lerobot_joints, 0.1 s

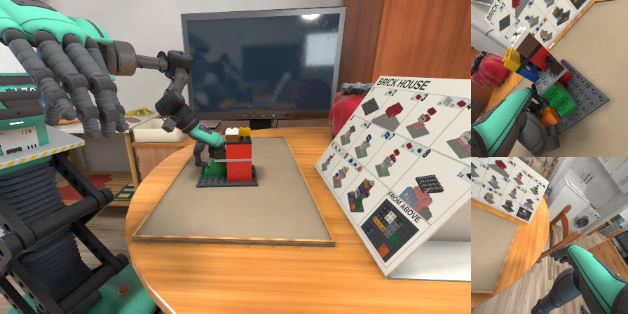R joints 99 50 -71 122 -117 93 -112, 497 -117 240, 0 0 -100, 100 -1 0, 96, tips 15 -12 123, 21 106 124, 4 107 126, -13 107 122, -28 104 102. L joints 90 71 -104 132 33 -82 93, 435 274 15, -6 12 -99, -91 -41 0, 16, tips 17 -25 106, 18 -67 108, 7 -46 62, -10 -43 56, -22 -42 51. Torso joints 189. Base. Camera 778 -289 287, -40 85 -34, 91 42 -3
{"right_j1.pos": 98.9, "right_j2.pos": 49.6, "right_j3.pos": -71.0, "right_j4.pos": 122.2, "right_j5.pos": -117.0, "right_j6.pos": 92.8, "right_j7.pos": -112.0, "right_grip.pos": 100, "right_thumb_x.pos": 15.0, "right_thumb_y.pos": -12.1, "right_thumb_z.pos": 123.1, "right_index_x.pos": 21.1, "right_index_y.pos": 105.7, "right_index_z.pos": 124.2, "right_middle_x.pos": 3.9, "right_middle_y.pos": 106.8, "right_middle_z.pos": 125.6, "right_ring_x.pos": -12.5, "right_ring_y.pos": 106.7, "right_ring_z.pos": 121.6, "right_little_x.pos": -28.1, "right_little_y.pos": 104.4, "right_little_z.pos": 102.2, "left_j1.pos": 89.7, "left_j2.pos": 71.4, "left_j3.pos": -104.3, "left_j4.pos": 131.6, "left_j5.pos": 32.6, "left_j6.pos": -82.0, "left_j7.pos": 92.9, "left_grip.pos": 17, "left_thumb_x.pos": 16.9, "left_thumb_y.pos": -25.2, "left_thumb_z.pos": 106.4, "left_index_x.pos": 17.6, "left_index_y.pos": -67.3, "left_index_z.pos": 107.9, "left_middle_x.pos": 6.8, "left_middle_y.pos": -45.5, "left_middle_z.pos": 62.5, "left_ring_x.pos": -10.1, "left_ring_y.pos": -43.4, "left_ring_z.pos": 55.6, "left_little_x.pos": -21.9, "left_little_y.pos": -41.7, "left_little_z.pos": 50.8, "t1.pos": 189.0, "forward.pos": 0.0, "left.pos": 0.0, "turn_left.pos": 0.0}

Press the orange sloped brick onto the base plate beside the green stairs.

{"right_j1.pos": 98.9, "right_j2.pos": 49.4, "right_j3.pos": -71.1, "right_j4.pos": 121.6, "right_j5.pos": -117.0, "right_j6.pos": 92.7, "right_j7.pos": -112.2, "right_grip.pos": 100, "right_thumb_x.pos": 14.9, "right_thumb_y.pos": -12.0, "right_thumb_z.pos": 123.1, "right_index_x.pos": 21.1, "right_index_y.pos": 105.6, "right_index_z.pos": 124.2, "right_middle_x.pos": 3.9, "right_middle_y.pos": 106.7, "right_middle_z.pos": 125.6, "right_ring_x.pos": -12.6, "right_ring_y.pos": 106.7, "right_ring_z.pos": 121.6, "right_little_x.pos": -28.2, "right_little_y.pos": 104.3, "right_little_z.pos": 102.2, "left_j1.pos": 88.1, "left_j2.pos": 74.2, "left_j3.pos": -104.6, "left_j4.pos": 131.5, "left_j5.pos": 30.9, "left_j6.pos": -75.7, "left_j7.pos": 94.8, "left_grip.pos": 1, "left_thumb_x.pos": 18.0, "left_thumb_y.pos": -39.1, "left_thumb_z.pos": 99.9, "left_index_x.pos": 20.1, "left_index_y.pos": -52.0, "left_index_z.pos": 101.2, "left_middle_x.pos": 6.8, "left_middle_y.pos": -45.1, "left_middle_z.pos": 62.7, "left_ring_x.pos": -10.2, "left_ring_y.pos": -43.7, "left_ring_z.pos": 55.4, "left_little_x.pos": -21.2, "left_little_y.pos": -41.0, "left_little_z.pos": 51.4, "t1.pos": 188.5, "forward.pos": 0.1, "left.pos": -0.1, "turn_left.pos": 0.0}
